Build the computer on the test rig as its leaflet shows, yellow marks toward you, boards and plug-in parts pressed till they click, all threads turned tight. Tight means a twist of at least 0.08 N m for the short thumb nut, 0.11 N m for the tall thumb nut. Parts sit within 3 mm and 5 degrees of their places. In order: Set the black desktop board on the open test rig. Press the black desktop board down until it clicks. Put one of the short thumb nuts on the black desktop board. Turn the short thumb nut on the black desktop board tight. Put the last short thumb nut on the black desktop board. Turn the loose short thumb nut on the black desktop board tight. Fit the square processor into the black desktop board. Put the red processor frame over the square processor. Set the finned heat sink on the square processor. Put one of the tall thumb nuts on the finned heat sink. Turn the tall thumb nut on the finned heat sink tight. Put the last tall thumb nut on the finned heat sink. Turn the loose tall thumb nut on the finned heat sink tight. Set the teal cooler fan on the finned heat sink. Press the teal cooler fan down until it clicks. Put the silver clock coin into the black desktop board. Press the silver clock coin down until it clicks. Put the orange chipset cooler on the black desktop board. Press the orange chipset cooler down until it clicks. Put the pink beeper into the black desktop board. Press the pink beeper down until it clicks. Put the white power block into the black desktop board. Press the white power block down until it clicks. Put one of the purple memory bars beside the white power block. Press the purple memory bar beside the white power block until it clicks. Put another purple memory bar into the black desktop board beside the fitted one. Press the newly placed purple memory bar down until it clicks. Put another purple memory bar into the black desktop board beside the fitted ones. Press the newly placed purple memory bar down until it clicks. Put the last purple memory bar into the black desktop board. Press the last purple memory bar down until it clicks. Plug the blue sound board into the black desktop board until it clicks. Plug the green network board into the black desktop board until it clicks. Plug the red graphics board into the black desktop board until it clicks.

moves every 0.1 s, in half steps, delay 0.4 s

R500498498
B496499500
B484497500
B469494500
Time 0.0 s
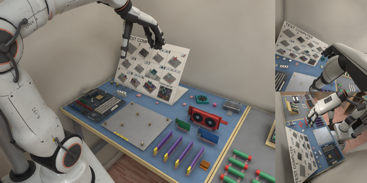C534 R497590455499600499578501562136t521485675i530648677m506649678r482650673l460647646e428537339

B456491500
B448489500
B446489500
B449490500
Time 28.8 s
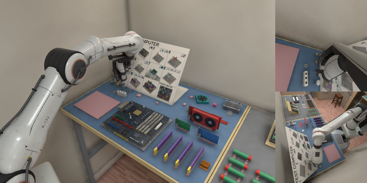C534 R466656508499600498454501589024t522543677i534588678m509589678r486557594l470555584e443577389

hold
R500498498
Ri500499500
hold
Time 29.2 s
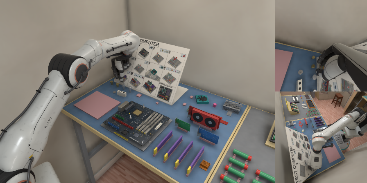C534 R465656513500600499455501589022t522545676i534588678m509588678r486557594l470555584e442580392

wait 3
R486508491
R474518486
R476528489
R488532491
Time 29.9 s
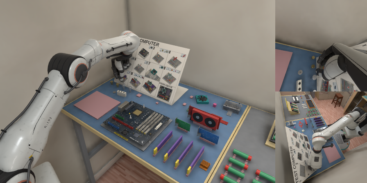C534 R465656513500600500455500589022t522545676i534588678m509588678r486557594l470555584e442580392

R495532495500500502500
R498522498
R501512496
R501504496
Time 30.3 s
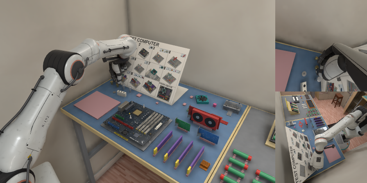C534 R461662511501600500455500589022t522545676i534588678m509588678r486557594l470555584e440577391

Rl500500501
hold
Rt499502500i500497500m499497500
Rt499504500i500495500m499495500
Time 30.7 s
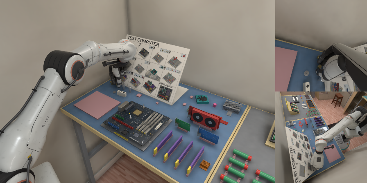C534 R460666511500600500455500589022t522545676i534588678m509588678r486557594l470555584e440577391

Ri500495500m500495500
Rt500504500i500495500m500495500
Rt500504500i500495500m500495500
Rt500501500i500494500m500495500
Rt500503499i499498499m500499499
Rt501510497i499496498m500497498r500501497l500501497
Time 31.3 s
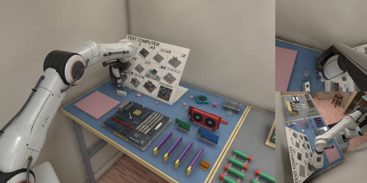C534 R461666511500600501455500589013t521549676i534583678m509583678r486557594l470555585e440577391

Rt502518494i498494497m500494496r500500496l501500496
Rt502516495r500500496l501501496
Rt502512497i499495498m499495498r499500496l501501496
Rr499500496
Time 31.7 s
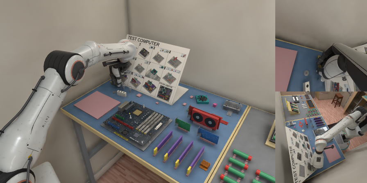C534 R461666511500600500455500589010t521549677i534579678m509581678r486557594l470555585e440577391

Ri499494498r500501496l500501497
Rr500501496l500501497
hold
Rr500501496l500501497
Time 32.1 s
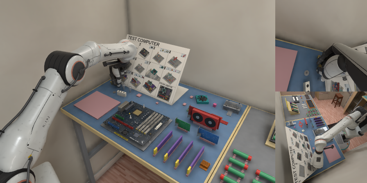C534 R461666511500600500455500589007t521551676i534580678m509581677r486557588l470557579e440578391

hold
R498494498r500501497l500501497
R498482498t501511497r499502498
R501464496
